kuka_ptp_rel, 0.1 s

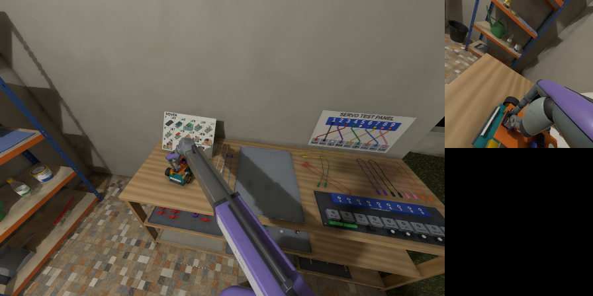R joints -38 86 288 26 -58 -47, 665 587 941, 0 0 -100, 23 97 0, 0, tips 15 38 122, 17 58 121, 6 36 87, -8 31 78, -18 32 71. Torso joints 691. Base. Camera 39 188 1679, 75 12 -65, 17 -99 0

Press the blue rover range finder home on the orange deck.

PTP_REL {A1 -0.02, A2 -0.16, A3 0.8, A4 0.04, A5 0.15, A6 -0.07}
